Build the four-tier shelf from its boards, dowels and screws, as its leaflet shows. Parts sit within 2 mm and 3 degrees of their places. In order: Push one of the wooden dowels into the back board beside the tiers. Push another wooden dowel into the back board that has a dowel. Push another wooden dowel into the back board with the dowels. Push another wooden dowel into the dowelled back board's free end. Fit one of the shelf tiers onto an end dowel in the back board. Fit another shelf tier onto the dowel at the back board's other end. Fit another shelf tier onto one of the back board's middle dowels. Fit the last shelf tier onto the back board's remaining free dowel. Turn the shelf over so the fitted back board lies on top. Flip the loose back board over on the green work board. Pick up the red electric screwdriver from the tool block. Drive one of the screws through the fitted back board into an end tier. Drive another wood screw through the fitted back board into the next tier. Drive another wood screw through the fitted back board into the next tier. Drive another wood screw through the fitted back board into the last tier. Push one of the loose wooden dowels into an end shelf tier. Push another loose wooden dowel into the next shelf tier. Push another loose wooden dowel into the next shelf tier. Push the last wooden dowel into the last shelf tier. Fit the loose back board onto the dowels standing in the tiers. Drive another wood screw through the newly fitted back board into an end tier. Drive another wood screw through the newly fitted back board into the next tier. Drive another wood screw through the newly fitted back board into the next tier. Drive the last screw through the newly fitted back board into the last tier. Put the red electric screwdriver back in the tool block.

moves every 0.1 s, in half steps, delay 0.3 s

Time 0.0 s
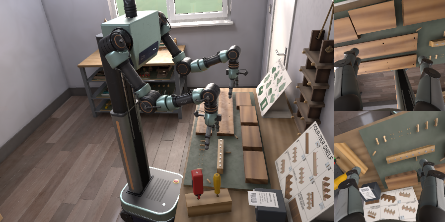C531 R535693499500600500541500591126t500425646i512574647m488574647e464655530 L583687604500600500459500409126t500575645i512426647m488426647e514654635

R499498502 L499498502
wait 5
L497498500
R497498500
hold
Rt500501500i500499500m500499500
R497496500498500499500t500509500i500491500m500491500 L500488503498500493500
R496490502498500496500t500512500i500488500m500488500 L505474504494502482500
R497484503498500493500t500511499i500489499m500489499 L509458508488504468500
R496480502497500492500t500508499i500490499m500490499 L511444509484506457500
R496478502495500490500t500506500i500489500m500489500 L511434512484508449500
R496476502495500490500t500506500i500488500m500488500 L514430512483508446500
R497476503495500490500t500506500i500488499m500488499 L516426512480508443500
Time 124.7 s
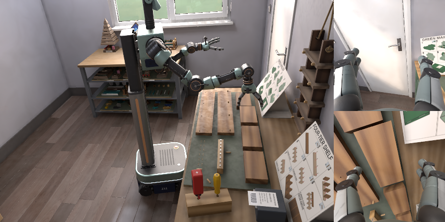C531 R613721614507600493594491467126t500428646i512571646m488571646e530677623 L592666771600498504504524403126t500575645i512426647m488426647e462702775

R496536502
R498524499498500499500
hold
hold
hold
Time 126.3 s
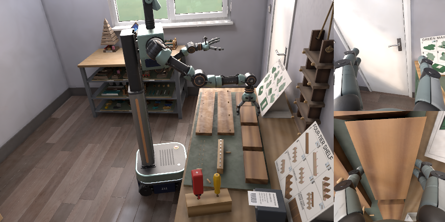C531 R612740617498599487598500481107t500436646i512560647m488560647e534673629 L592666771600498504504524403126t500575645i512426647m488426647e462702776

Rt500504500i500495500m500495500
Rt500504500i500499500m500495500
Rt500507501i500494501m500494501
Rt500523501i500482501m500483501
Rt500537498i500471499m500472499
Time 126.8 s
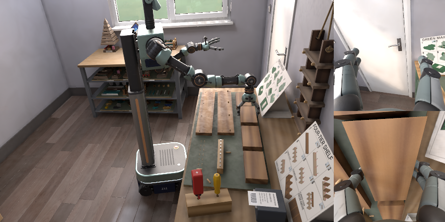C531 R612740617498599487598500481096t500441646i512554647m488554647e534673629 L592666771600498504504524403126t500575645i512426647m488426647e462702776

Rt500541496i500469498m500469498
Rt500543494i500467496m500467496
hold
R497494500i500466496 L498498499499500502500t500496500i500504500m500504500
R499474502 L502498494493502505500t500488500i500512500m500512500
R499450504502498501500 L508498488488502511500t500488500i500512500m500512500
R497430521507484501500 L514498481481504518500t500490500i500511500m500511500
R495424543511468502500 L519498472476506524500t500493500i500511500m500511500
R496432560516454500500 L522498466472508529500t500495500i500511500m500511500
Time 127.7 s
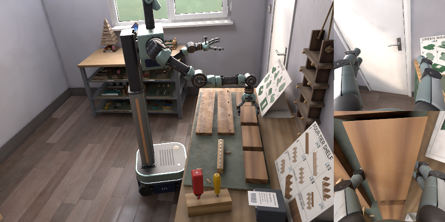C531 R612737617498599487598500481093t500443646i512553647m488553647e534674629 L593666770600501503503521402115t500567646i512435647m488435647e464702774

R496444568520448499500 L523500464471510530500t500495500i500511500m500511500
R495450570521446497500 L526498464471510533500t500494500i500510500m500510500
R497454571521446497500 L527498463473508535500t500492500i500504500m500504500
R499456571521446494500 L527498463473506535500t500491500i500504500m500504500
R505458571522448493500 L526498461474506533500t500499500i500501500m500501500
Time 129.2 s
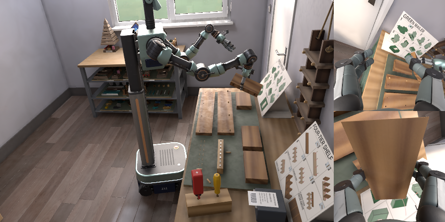C531 R616703667497592539544466583093t500443646i512553647m488553647e539666641 L613668741565565461499449414071t500545645i512456647m488456647e518683761

R490448576531454479500 L527498463476504534500
R490448576528456480500 L527498463476504534500
R491454569524462478500 L522496466478504529500
R493462557521468481500 L516496472482502524500
R493470544515474486500 L511496478484502518500
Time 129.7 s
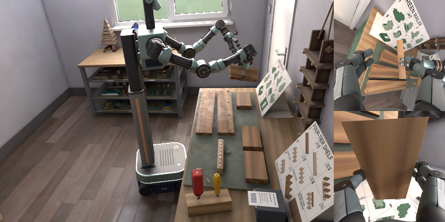C531 R615691687493580560500440580093t500443646i512553647m488553647e541662645 L620668731541571443514434427071t500545645i512456647m488456647e531668760

R494478529511482491500 L506496484488500514500
R495486515 L501498490
R495492503503498497500 L498498496499500502500
hold
hold
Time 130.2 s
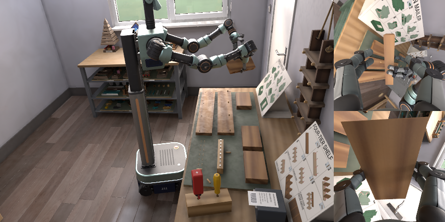C531 R614684700487572568474431568093t500443646i512553647m488553647e543657649 L624668725526569432526427436071t500545645i512456647m488456647e536660760

hold
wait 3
R494496498
hold
hold
hold
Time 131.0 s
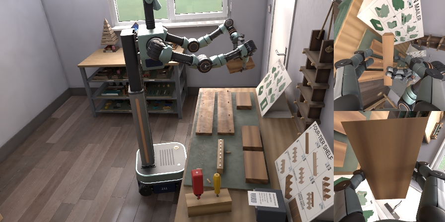C531 R614684700487572568474431568093t500443646i512553647m488553647e543658649 L624668725526569432526427436071t500545645i512456647m488456647e536659760

L502516486499498502500t500495500i500505500m500505500
L508534472497498503500
L511546459497498503500t500495500i500505500m500505500
L513542458499498502500t500495500i500505500m500505500
L511538459499498502500t500495500i500505500m500505500
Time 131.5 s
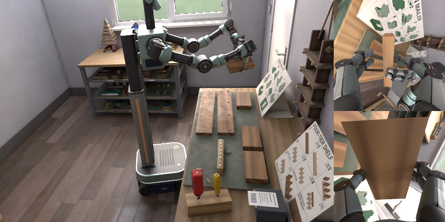C531 R613684700487572568474431568093t500443646i512553647m488553647e543658649 L626671722526568432527427437065t500542645i512459647m488459647e535660758

L509530468t500495500i500505500m500505500
L505522476t500495500i500505500m500505500
L503514484t500495500i500505500m500505500
Lt500495500i500505500m500505500
Lt500495500i500505500m500505500
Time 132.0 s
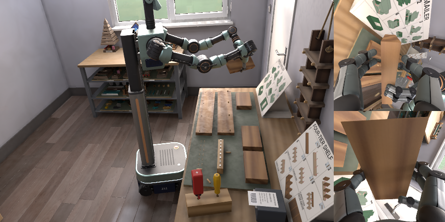C531 R613684700487572568474431568093t500443646i512553647m488553647e543658649 L629681713526568431529427438051t500535645i512466647m488466647e536659753

L496496499t500495500i500505500m500505500
Lt500495500i500505500m500505500
Lt500495500i500505500m500505500
Lt500496500i500505500m500505500
Lt500496500i500505500m500505500
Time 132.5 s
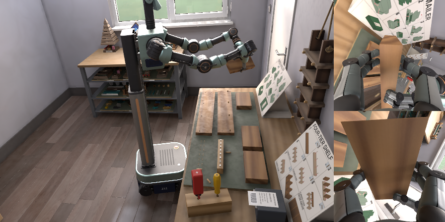C531 R613684700487572568474431568093t500443646i512553647m488553647e543658649 L630682712526568431529427438036t500527645i512473647m488473647e536659752

Lt500501500i500505500m500505500
Lt500488496i500509497m500509497
Lt500474489i500518493m500518493
Lt500464482i500525489m500525489
Lm500525489
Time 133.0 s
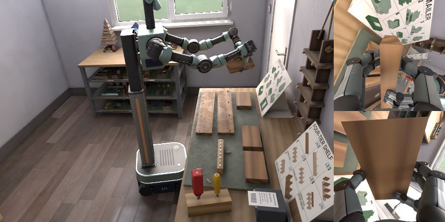C531 R613684700487572568474431568093t500443645i512553647m488553647e543658649 L630682712526568431529427438029t500525645i512479647m488478647e536659752

Lt500466482i500526489m500526489
hold
L494496500
hold
L494496500
L494496500
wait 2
B500497497
B500489487
B499477472
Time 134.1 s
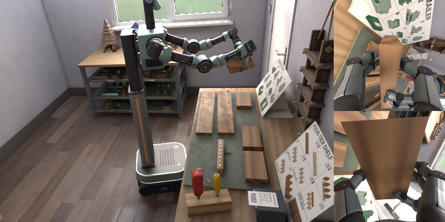C531 R613684700487572568473431567093t500443645i512553647m488553647e543658649 L629682712526568432529427438026t500522645i512479646m488479646e536659752

B498464456
B497454445
B496445433
B496442428
B495438423
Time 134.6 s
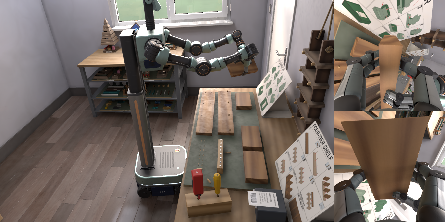C531 R613684669495572569481432570093t500443645i512553647m488553647e537658625 L630682679518568429522427436026t500522645i512479646m488479646e542659728

B495440426
B495442428
B496447434
B497454443
B498465456
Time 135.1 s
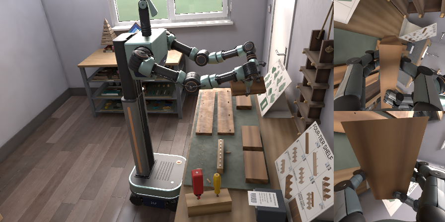C531 R597684595513572568500431572093t500443645i512553647m488553647e513658574 L617682600499568427504427432026t500522645i512479646m488479646e545659673

B499478471
B500489486
hold
hold
hold
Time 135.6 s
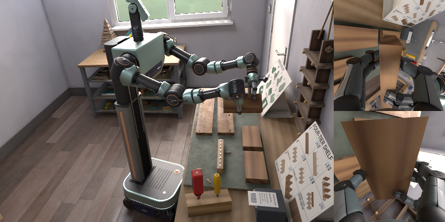C531 R581683557523571566510431571093t500443645i512553647m488553647e495658550 L601682560489569428494427432026t500522645i512479646m488479646e540659643

hold
hold
hold
hold
hold
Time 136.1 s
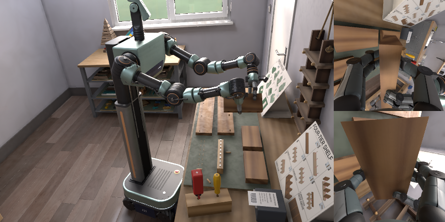C531 R582684559523572566510431572093t500443645i512553647m488553647e495658550 L602682561488568428494427432026t500522645i512479646m488479646e541659643

R497496503t500537497i500472498m500472498 L498498506
R496496502500500500500t500516501i500488500m500488500
R496496499t500499500i500501500m500501500 L497500503
Rt500498500i500502500m500502500
R496494499t500498500i500503500m500503500 L498500506
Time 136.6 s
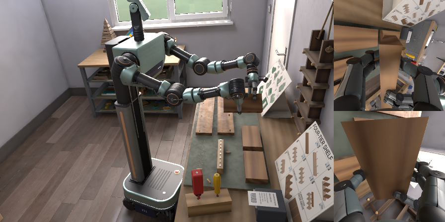C531 R582684559523572566510431572094t500442645i512553647m488553647e495658550 L602682561488568428494427432026t500522645i512479646m488479646e540659643

Rt500497500i500504500m500504500 L498500509
Rt500492500i500510500m500509500 L501512520
R494494500t500486499i500515500m500515500 L504528535
R494492498t500490500i500512500m500512500 L506542566504502501500t500467483i500527489m500528488
R493490496t500496500 L504542593507506501500
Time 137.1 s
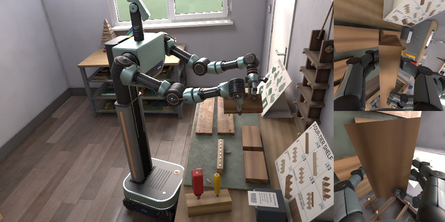C531 R582683558523572566510431572107t500435645i512559647m488559647e495657550 L602684563489568428494427432026t500522644i512479646m488478647e540660644

R493490496t500501501i500501500 L496544615511510502500
R493490496 L489540623514510502500
R494490495t500501500 L488536624517510502500
Rt500501500 L488534621518510500500
L486532623521508500500
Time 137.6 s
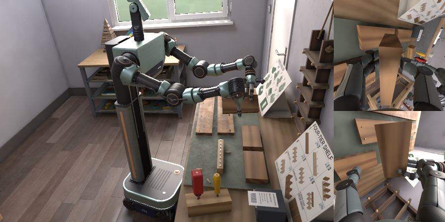C531 R581681557523572566510431572126t500427646i512571647m488571647e495657549 L603696587485574434490432427026t500522644i512479646m488478647e540671657

L485530624523506498500
L482526627522504496500
L479522628521502494500
R494496500 L475516627521498491500
L472510624522498490500
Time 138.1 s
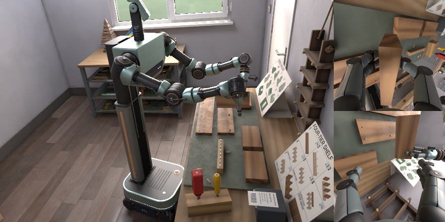C531 R581681557523572566511431572126t500428646i512571647m488571647e495657548 L600705619484585449484447417026t500522644i512479646m488478647e538679676

L469506624522498490500
L468504628522500490500
L469500627523500491500
L471498625524500494500
L472496624524500497500
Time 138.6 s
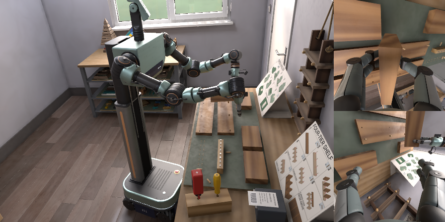C531 R581681557523572566511431572126t500428646i512571647m488571647e495657548 L594709653494594466481466408026t500522644i512479646m488478647e530683703

L474496625526500501500
L474494628527500505500
L475494624528498508500
L478500608525498508500
L483508583518498507500
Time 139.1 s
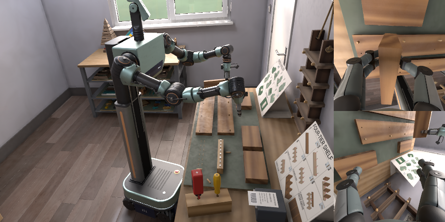C531 R581681557523572566511431572126t500428646i512571647m488571647e495657548 L588710686496599488480487403026t500522644i512479646m488478647e522670732

L488522548512498505500
L493530518
L494524500502500501500
hold
hold
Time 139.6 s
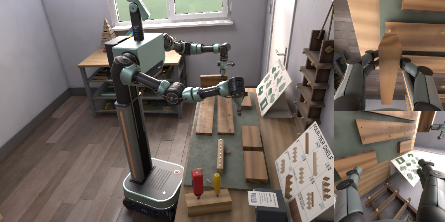C531 R581681557523572566511431572126t500428646i512571647m488571647e495656548 L585715704492600501482500402026t500522644i512479646m488478647e519661741

hold
hold
hold
R497498497 L497494497
hold
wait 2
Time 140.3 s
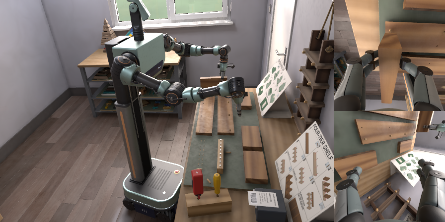C531 R581681557523572566511431572126t500428646i512571647m488571647e495656548 L585716704492600501481500402026t500522644i512479646m488478647e519662741

L494494500
hold
hold
L496494499
hold
L497494500
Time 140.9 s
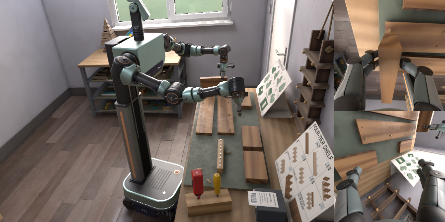C531 R581681556523572566511431572126t500428646i512571647m488571647e495656548 L585716704492600501481500402026t500522644i512479646m488478647e519662741

L503496500502500501500t500468484m500528487
L513496498503498503500
R496498499 L520498496505498504500
L521500494505498504500
L518500494503498503500
L514500496
L510500498502500501500
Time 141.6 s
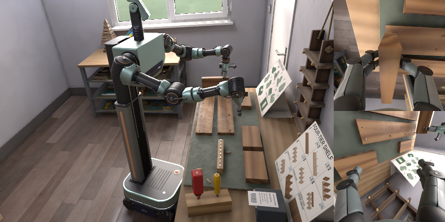C531 R581681556523572566511431572126t500428646i512571647m488571647e495656548 L589717703490599503483502402026t500522645i512479646m488479647e522669733

L504500498
L501500498
L498500499
L496502499
L496502499
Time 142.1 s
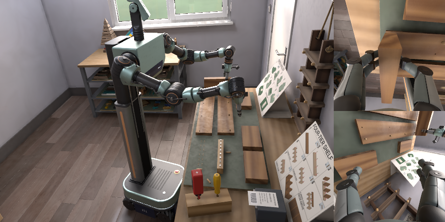C531 R581681556523572566511431572126t500428646i512571647m488571647e495656548 L592718703490599504483502401026t500522645i512479646m488479647e524672729

L496502499
L497502500
L496502502
L497502500
hold
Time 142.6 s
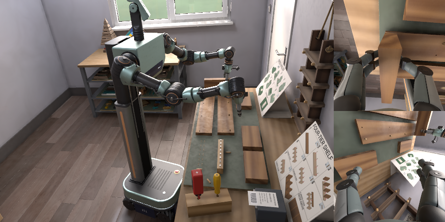C531 R581681556523572566511431572126t500428646i512571647m488571647e495656548 L592720703490599504483502401026t500522645i512479646m488479647e524673728

hold
hold
hold
hold
L496500499m500529486
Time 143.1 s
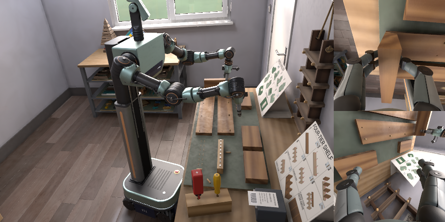C531 R581681556523572566511431572126t500428646i512571647m488571647e495656548 L592720703490599504483502402026t500522644i512479646m488478647e524673728

L496502499500498500500
L496506499
L497510500
L497514500
L497518500
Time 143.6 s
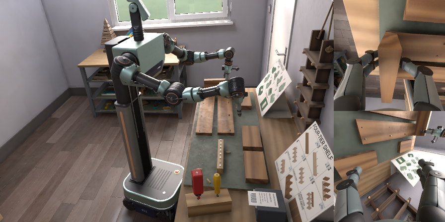C531 R581681556523572566510431572126t500428646i512571647m488571647e495656548 L592720703490599504484503401026t500522644i512479646m488478647e523673728

L496522502
L496526502
L496528502
L496532502t500467483m500527489
L496534502
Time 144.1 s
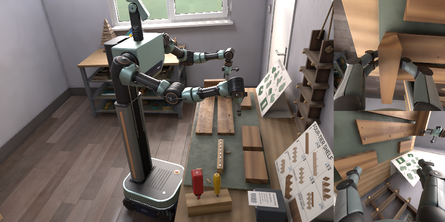C531 R580681556523572566510431572126t500428646i512571647m488571647e495656548 L592722703491599504483503401026t500522644i512479646m488479646e523674727

L496538502
hold
hold
L496526505
L495518503
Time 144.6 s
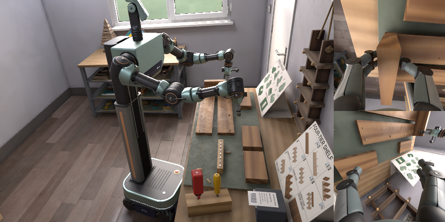C531 R580680556523572566510431572126t500428646i512571647m488571647e496656548 L592723702491600505483503401026t500520643i512477646m488477646e523675726

L495516503
hold
hold
hold
hold
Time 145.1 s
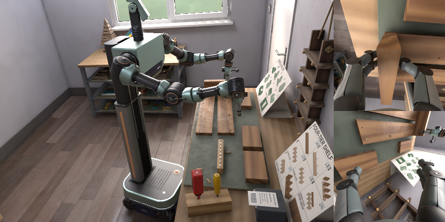C531 R580681556523572566510431572126t500428646i512571647m488571647e496656548 L592723702491599505483503401026t500520643i512477646m488477646e523675726

hold
hold
hold
hold
hold
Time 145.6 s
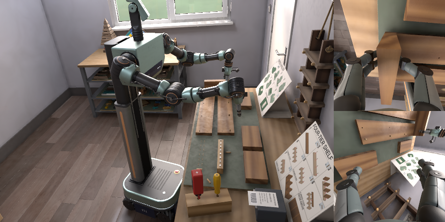C531 R580681556523572566510431572126t500428646i512571647m488571647e495656548 L592723702491599505483503401026t500520643i512477646m488477646e523675726

hold
hold
hold
hold
hold
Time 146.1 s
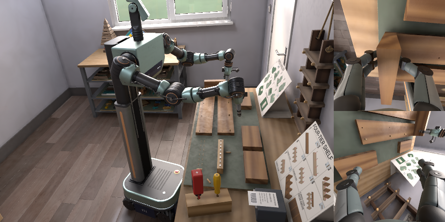C531 R580681556523572566510431572126t500428646i512571647m488571647e495656548 L592723702491599505483503401026t500520643i512477646m488477646e523675726

hold
hold
hold
hold
L495516503t500482493i500516495m500516495
